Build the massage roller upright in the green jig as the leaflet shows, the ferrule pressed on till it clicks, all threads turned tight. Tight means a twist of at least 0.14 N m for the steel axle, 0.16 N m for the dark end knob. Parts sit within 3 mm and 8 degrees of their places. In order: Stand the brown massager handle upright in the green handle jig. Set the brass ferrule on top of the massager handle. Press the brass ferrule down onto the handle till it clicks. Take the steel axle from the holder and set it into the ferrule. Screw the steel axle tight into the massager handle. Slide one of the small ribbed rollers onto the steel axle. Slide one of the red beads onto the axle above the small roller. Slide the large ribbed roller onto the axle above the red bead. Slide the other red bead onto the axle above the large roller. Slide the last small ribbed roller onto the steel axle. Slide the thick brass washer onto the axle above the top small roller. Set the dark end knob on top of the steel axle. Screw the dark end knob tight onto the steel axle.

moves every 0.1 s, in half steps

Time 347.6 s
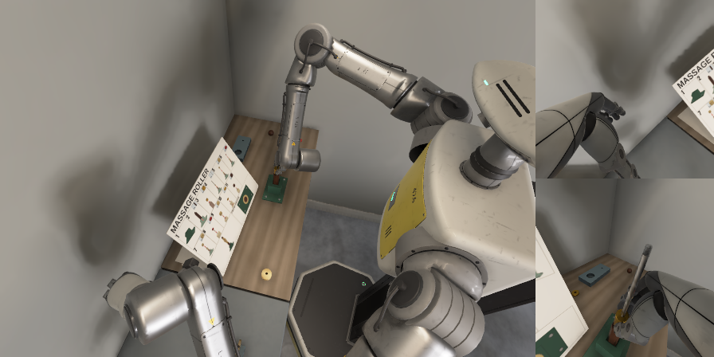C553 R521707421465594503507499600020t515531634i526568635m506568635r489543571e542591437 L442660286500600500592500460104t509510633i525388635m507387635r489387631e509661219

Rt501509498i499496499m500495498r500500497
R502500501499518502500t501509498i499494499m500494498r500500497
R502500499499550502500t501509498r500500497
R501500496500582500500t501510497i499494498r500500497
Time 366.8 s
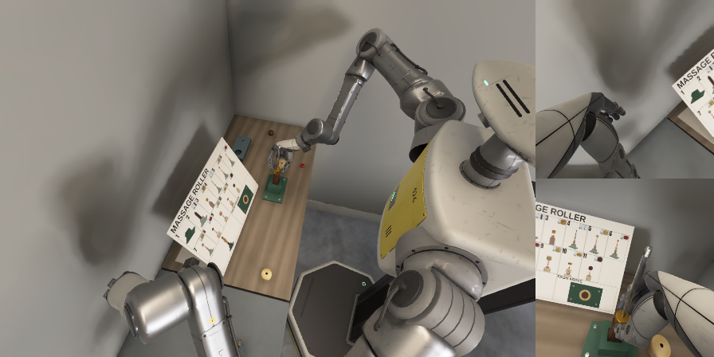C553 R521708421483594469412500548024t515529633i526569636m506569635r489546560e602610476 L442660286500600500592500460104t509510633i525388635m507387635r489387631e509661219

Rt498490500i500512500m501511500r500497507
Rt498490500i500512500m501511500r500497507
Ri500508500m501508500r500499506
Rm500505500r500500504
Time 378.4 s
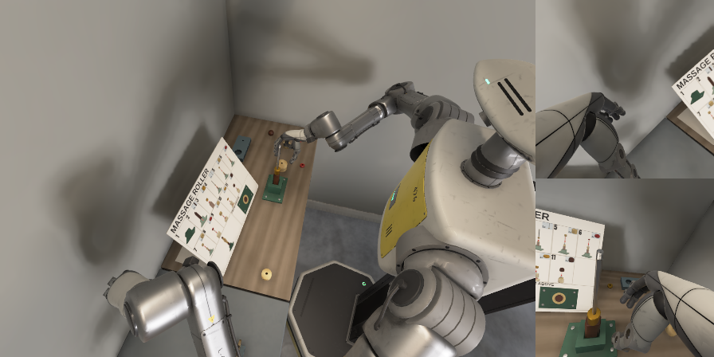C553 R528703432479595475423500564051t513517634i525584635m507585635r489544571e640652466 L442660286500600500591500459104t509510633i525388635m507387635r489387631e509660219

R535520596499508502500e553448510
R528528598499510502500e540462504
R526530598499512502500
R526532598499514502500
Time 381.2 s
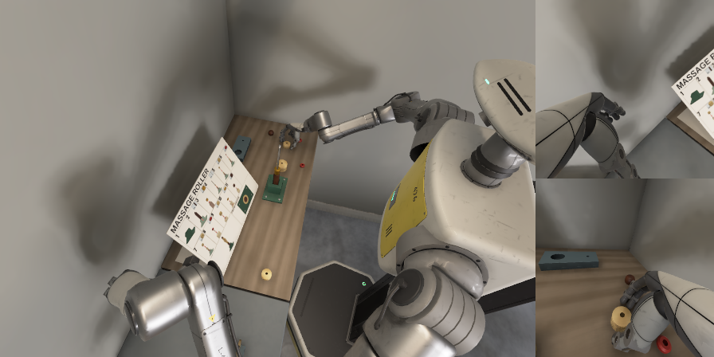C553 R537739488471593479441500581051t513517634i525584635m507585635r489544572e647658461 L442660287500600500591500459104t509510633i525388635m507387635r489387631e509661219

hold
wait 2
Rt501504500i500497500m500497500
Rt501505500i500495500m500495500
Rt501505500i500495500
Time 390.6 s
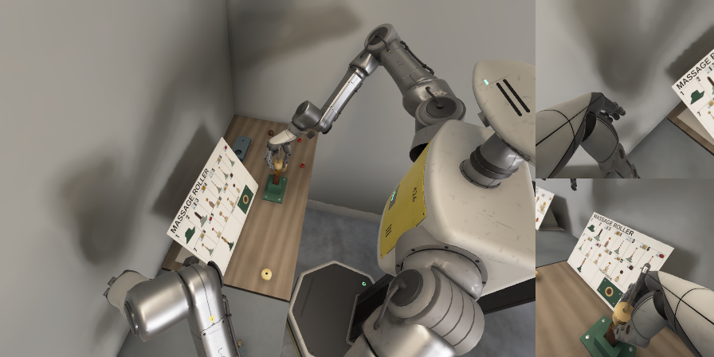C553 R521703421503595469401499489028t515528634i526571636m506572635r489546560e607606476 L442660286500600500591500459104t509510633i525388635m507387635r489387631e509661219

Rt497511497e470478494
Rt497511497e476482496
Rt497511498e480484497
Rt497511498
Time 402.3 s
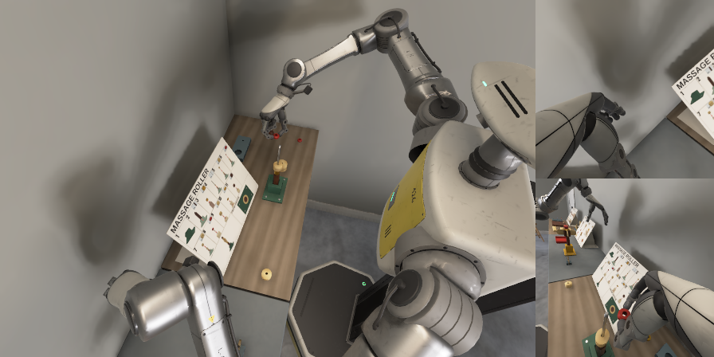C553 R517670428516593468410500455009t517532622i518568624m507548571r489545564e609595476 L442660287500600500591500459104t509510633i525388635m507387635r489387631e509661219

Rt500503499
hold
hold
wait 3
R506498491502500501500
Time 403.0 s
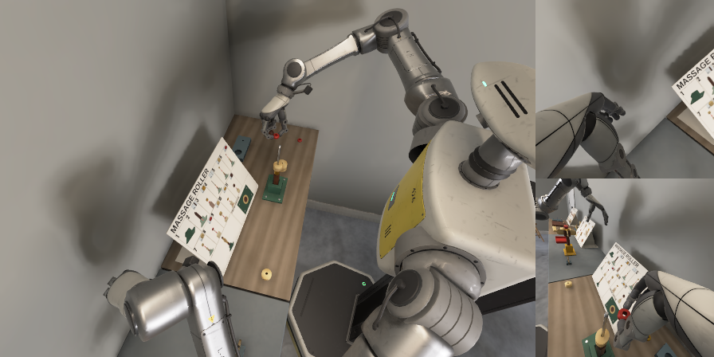C553 R517670428516593468410500456009t517532622i518568624m507548573r489544564e609595476 L442660287500600500591500459104t509510633i525388635m507387635r489387631e509661219

R510498484
R513500474502500501500
R516502471504500501500
R515502473
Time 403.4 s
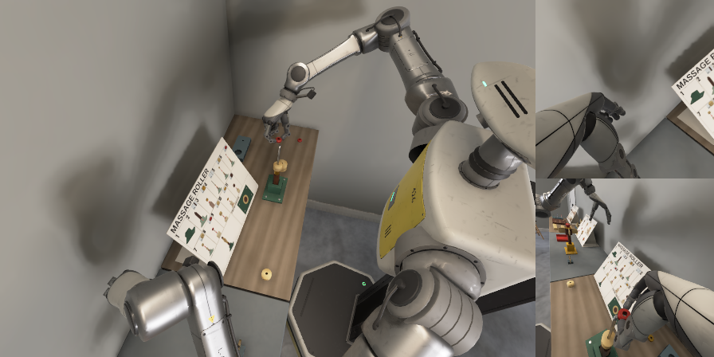C553 R520671423515594470410500456009t517532622i518568624m507548573r489544564e610594476 L442660286500600500591500459104t509510633i525388635m507387635r489387631e509661219

R512502478502500501500t499503499r500500501
R508504486t499503499
R504504493t499503499
R502506499t499503499
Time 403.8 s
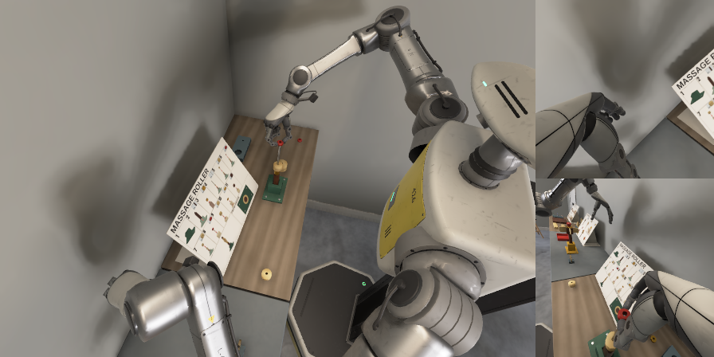C553 R520672420515594470410500456010t517532622i518568624m507548573r489544565e610594475 L442660286500600500591500459104t509510633i525388635m507387635r489387631e509661219

R502508499t499503499
R502510499t499503499
R502510499t499503499
Rt499503499
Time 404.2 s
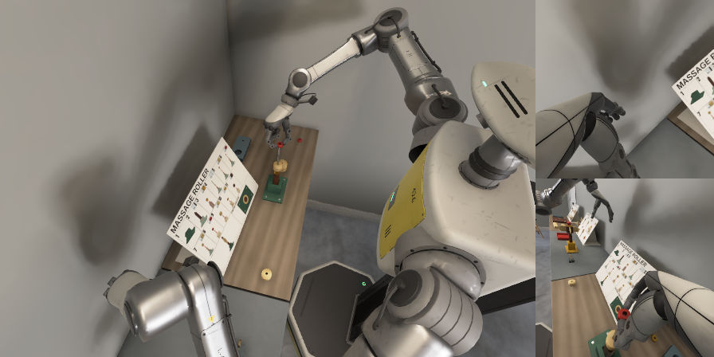C553 R520674420515594470410500455010t517532622i518568624m507548573r489544565e609595476 L442660287500600500591500459104t509510633i525388635m507387635r489387631e509661219

Rt499503499
Rt499503499
Rt499503499
R502502499t499503500
R502518501t499503500
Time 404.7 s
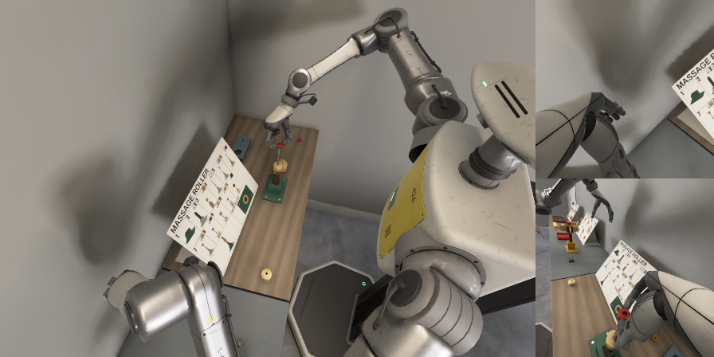C553 R520675420515594470410500455010t517532622i518568624m507548573r489544565e609595476 L442660286500600500591500459104t509510633i525388635m507387635r489387631e509661219

R502536501t499503499
R502550499t499504499
R502558499t499504499
R502562501t499503499
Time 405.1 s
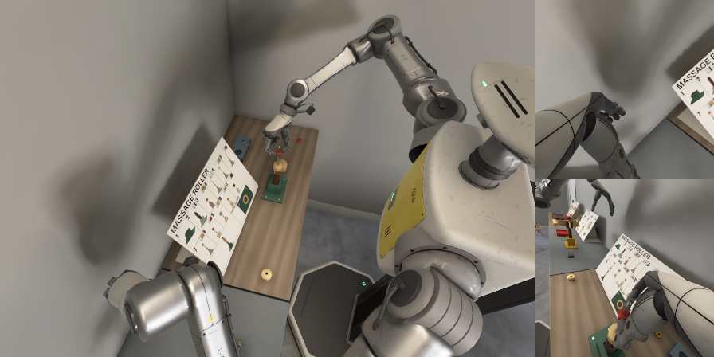C553 R520686420515594470411501455010t517532622i518568624m507548573r489544565e607600476 L442660286500600500591500459104t509510633i525388635m507387635r489387631e509661219

R502560499t499503499
R502556499t499503499
R502552499t499503499
R502540499t499503499
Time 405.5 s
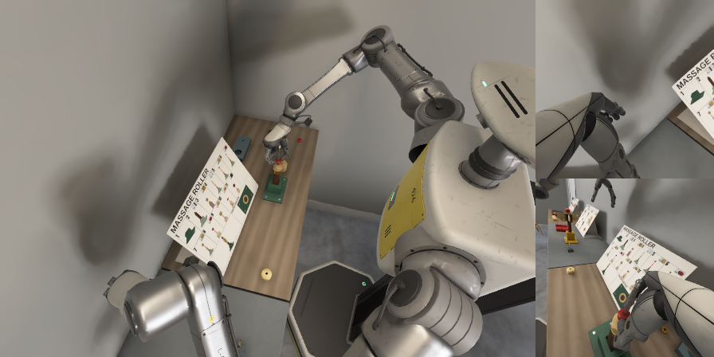C553 R521698420516594470410501455010t517532622i518568624m507548573r489544565e604608476 L442660286500600500591500459104t509510633i525388635m507387635r489387631e509661219

R502526501t499503499
R502512499t499503499
R502502499t499503499
Rt499504499
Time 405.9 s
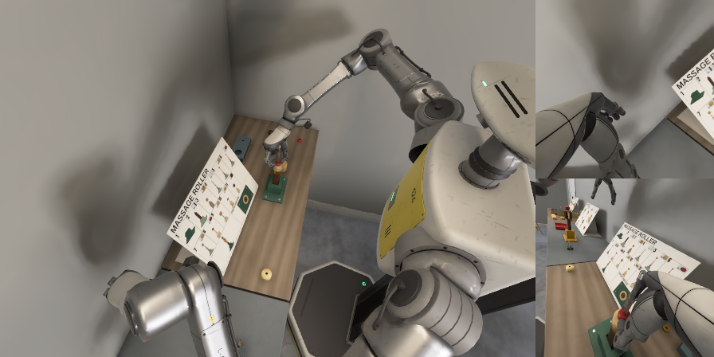C553 R521700420515594470410500455010t517532622i518568623m507548573r489544565e604611476 L442660286500600500591500459104t509510633i525388635m507387635r489387631e509661219

Rt499504499
Rt499503499i500498499
Rt500501500i500499500
Rt500499500i500501500
hold
Rt500499500i500501500
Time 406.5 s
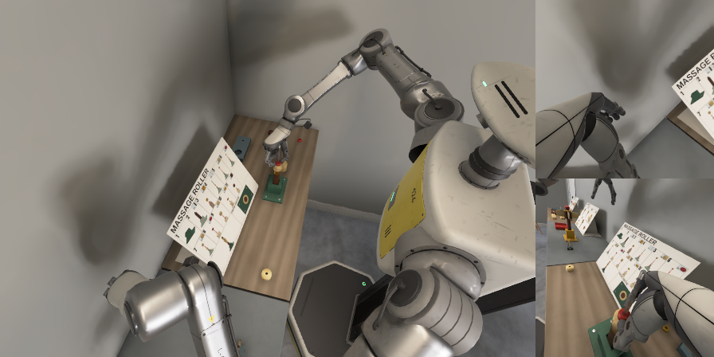C553 R521700420515594470410501455011t516531622i518569623m507548573r489544565e604611476 L442660286500600500591500459104t509510633i525388635m507387635r489387631e509661219

Rt500499500i500501500
Rt499496500i499504500
Rt499493500i499508500m500500502r500500502
Rt499492500i499509500m500499504r500499504
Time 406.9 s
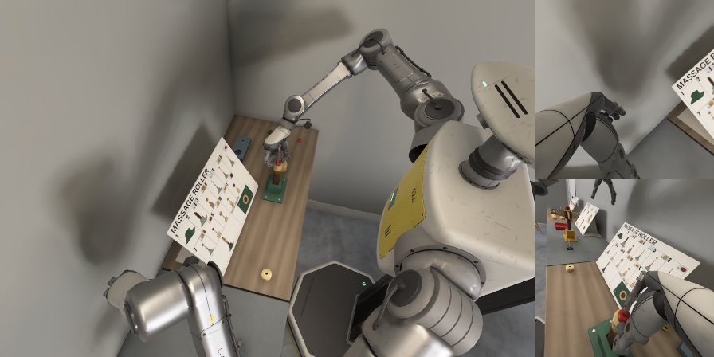C553 R521700420515594470410501455019t516526622i517575623m507548574r489544566e604611476 L442660286500600500591500459104t509510633i525388635m507387635r489387631e509661219

Rt499494500i499505500m500499505r500499504
R501496502t499496500i500500501m500500504r500499503
R495484513t500501500i500498500r500500502
R489474528t500503500m500500502
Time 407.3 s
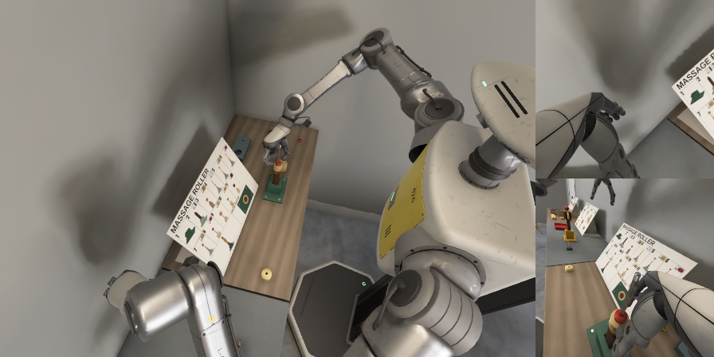C553 R520698422515594470410500455023t515523622i517576624m507547579r489543570e604610476 L442660286500600500591500459104t509510633i525388635m507387635r489387631e509661219

R481472542r500500501
R477476550
R479484542
R486490529
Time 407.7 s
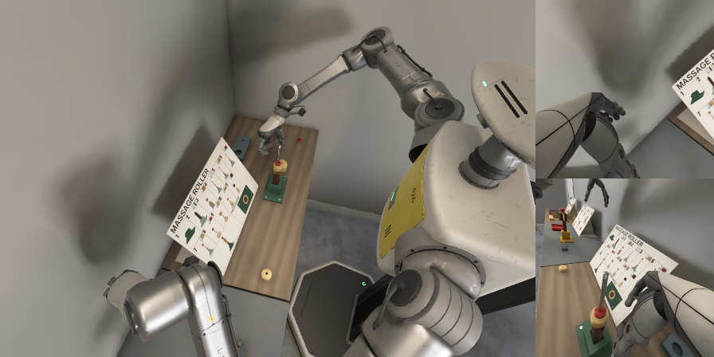C553 R515694432515594470410500455021t515525622i517576623m507547580r489543571e604609476 L442660287500600500591500459104t509510633i525388635m507387635r489387631e509661219

R494494515
hold
hold
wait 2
Rt499498503i500505504m499500504
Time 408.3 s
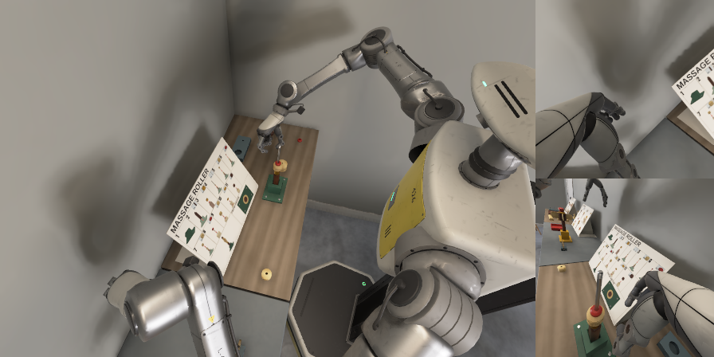C553 R514694433515594470410501455021t515524622i517576624m507547581r489543571e604610476 L442660286500600500591500459104t509510633i525388635m507387635r489387631e509661219

Rt497489510i502516511m499504523
Rt495476512i504527512m498526545
Rt495472507i507524506m500551545
Rt496478501i506517500m500558528
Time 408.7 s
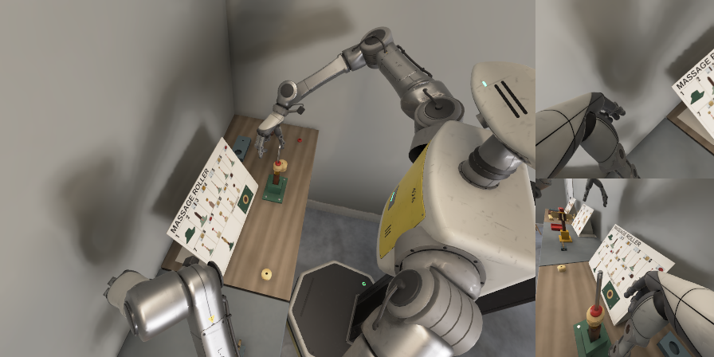C553 R514694433515594470410501455081t510498634i523606636m505584632r489543571e604610476 L442660286500600500591500459104t509510633i525388635m507387635r489387631e509661219

Ri504509499m502536508
Rt499495499i502504499m501518501
hold
R504502501t500502500i501500500m501497500
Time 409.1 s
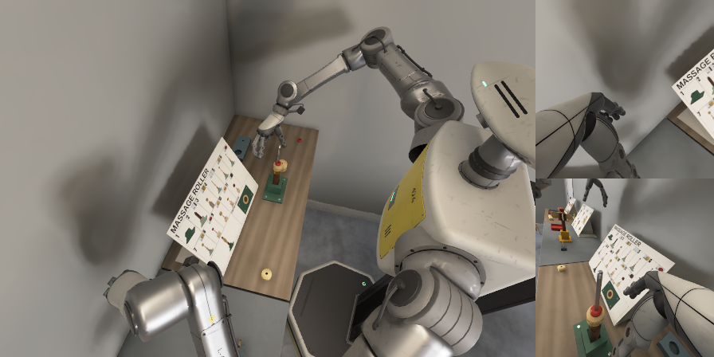C553 R514694433515594470410500455104t509490633i525609636m507612635r489543571e604610476 L442660287500600500591500459104t509510633i525388635m507387635r489387631e509661219

R512514511505500503500t501506501i500498500m500491500
R522530526511500507500t501509500i500495499m500488500
R533550542516500510500t502510500i500493499m500489500
R542564552522500512500t502510500m500489500
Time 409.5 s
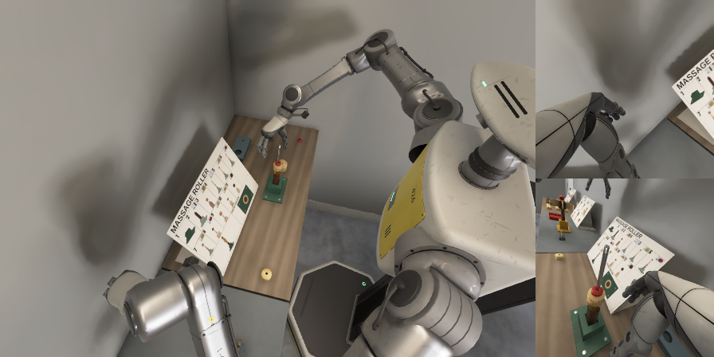C553 R519702440510597479410500455081t511502634i525601636m507597635r489543571e608612477 L442660286500600500591500459104t509510633i525388635m507387635r489387631e509661219

R544574555524502512500t502510500i500495499m500495500
R539576549524502512500t501505500i500493500m500496500
R531572539522500510500t501504500i500495500
R523562529518500509500i500495500
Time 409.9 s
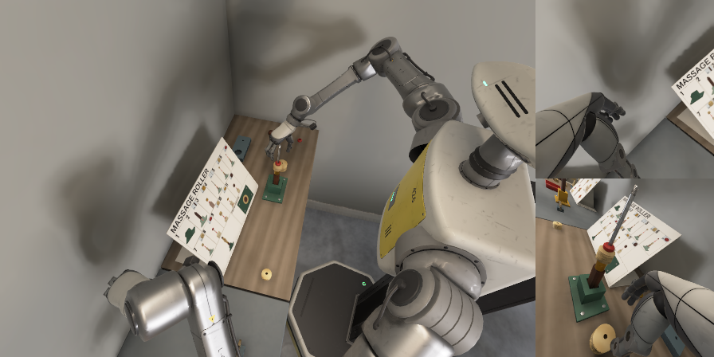C553 R526718450502600494410500456068t512509634i525594635m507592635r489543571e615618477 L442660287500600500591500459104t509510633i525388635m507387635r489387631e509661219

R518546519513500505500t500505500i500498500m500498500
R513530512509500504500t501514499i500494500m500493499r500501498
Rt500502500i500499500m500499500r500501500
R502502499t499496500m500502500r500500501
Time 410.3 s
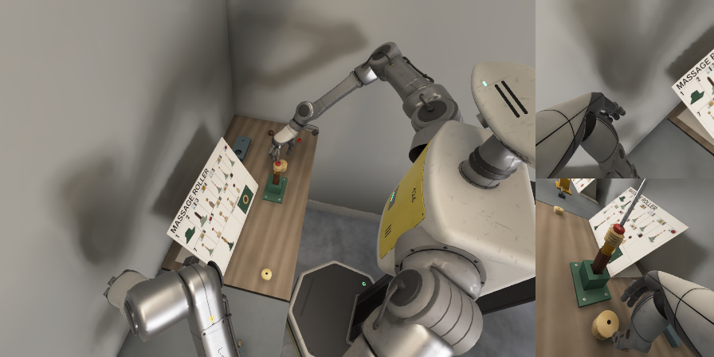C553 R528723453500600500410500456057t513516634i525590635m507588635r489544570e617622477 L442660287500600500591500459104t509510633i525388635m507387635r489387631e509661219

hold
hold
hold
hold
R505518495
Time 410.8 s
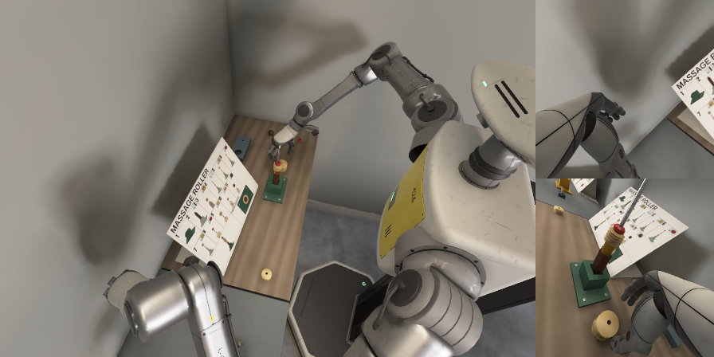C553 R528724453500600500410500456064t512511634i525591635m507591635r489543572e617622477 L442660287500600500591500459104t509510633i525388635m507387635r489387631e509661219

R507538489
R507548489
R503544495502500501500
R503538497
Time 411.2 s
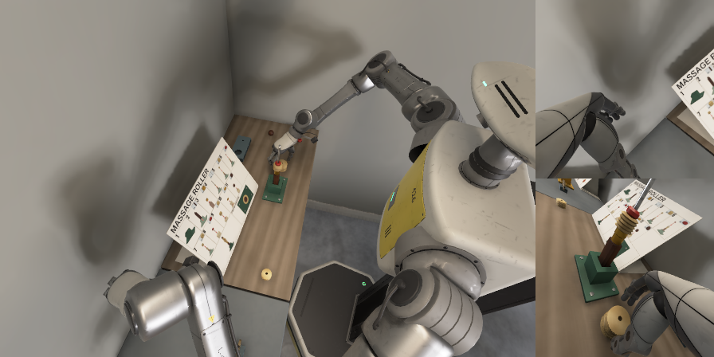C553 R528733451500600500410500456064t512511634i525591635m507591635r489543572e616629475 L442660287500600500591500459104t509510633i525388635m507387635r489387631e509661219

R502528499
R502514499
hold
hold
hold
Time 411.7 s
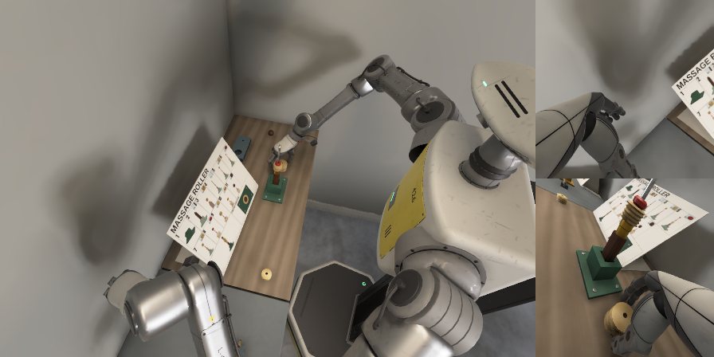C553 R529737451500600500410500456064t512511634i525591635m507591635r489543572e616632475 L442660287500600500591500459104t509510633i525388635m507387635r489387631e509661219

hold
Rt501504500i500497500m500497500
Rt501506500i500495500m500495500
Rm500495500
Rt501504500i500495500m500495500
Rt501504500i500495500m500495500
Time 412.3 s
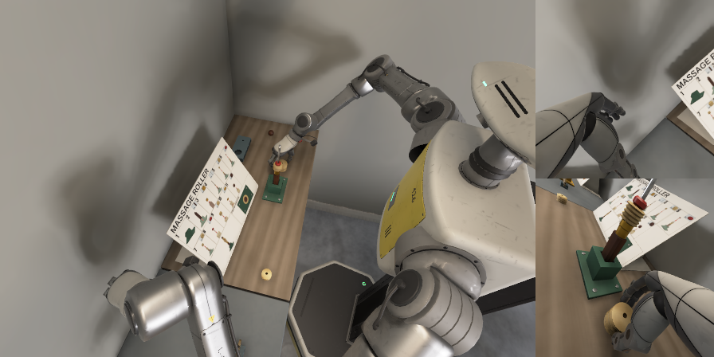C553 R529737451500600500410500456054t513516634i525587635m507586635r489543572e616632475 L442660287500600500591500459104t509510633i525388635m507387635r489387631e509661219

Ri500495500m500495500
Rt501503500i500495500m500495500
Rt500503500i500495500m500495500
Rt501503500i500495500m500495500
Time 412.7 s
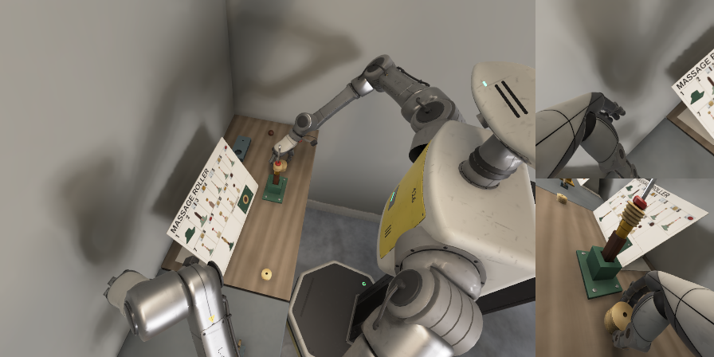C553 R529737451500600500410500456044t513519634i525579636m507579635r489543572e616632475 L442660287500600500591500459104t509510633i525388635m507387635r489387631e509661219

Rt500501500i500499500m500499500
Rt500506499i500499499m500499499r500500498
Rt501511498i500497499m500497498r500500497
R502490501t501512498i500495499m500496498r500500497
R501470498t501511499i499494500m500494499r500500497
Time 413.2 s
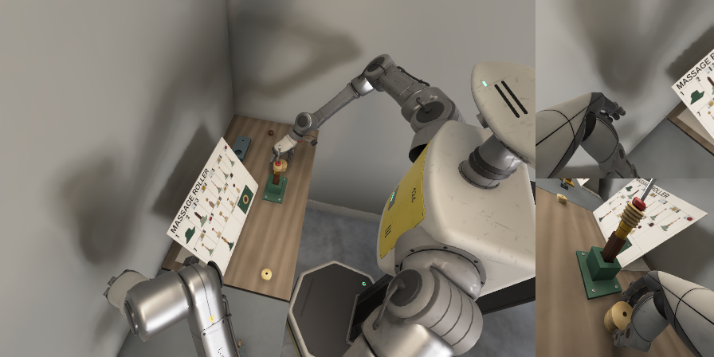C553 R529735451500600500410500456042t514521633i526579635m507579635r489544568e616632475 L442660287500600500591500459104t509510633i525388635m507387635r489387631e509661219

R501452498500498500500t500510499i499494499r500500497
R501442496500496500500t500510499r500500497
R502430494500490500500t501511499r500500497
R501412490500484500500t501511498r500501497
